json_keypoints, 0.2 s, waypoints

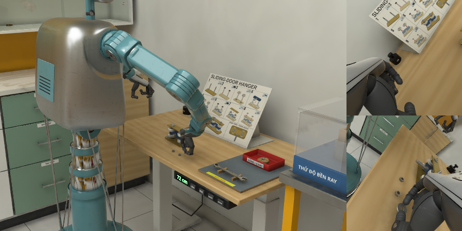R 340 -295 20, 0 -1 -100, 26 97 -1, 7, tips 18 31 107, 18 62 108, 6 44 65. L 427 194 141, 0 0 -100, -94 34 0, 27, tips 16 -18 106, 17 -76 107, 6 -44 74. Base. Camera -743 -1645 749, 57 76 -31, 80 -60 0
{"right": {"points": [340.0, -294.1, 139.5, 336.5, -307.8, 19.6, 343.4, -281.7, 19.5], "thumb": [18.0, 30.7, 106.8], "index": [18.2, 61.5, 107.8], "middle": [6.4, 43.8, 65.0]}, "left": {"points": [427.2, 194.6, 261.4, 405.4, 202.3, 141.4, 449.6, 186.4, 141.5], "thumb": [16.5, -18.0, 106.2], "index": [16.5, -76.3, 107.5], "middle": [6.4, -43.6, 74.0]}, "base": [0.0, 0.0, 0.000]}

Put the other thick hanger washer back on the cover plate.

{"right": {"points": [343.2, -288.1, 191.1, 340.9, -298.3, 71.1, 346.1, -278.9, 71.0], "thumb": [18.1, 34.1, 104.6], "index": [19.0, 56.2, 105.5], "middle": [6.4, 44.3, 63.4]}, "left": {"points": [427.6, 194.8, 261.2, 404.9, 202.4, 141.2, 450.1, 186.5, 141.2], "thumb": [15.5, -17.6, 107.0], "index": [16.2, -77.0, 107.6], "middle": [6.4, -43.7, 73.7]}, "base": [0.0, -0.7, 0.000]}
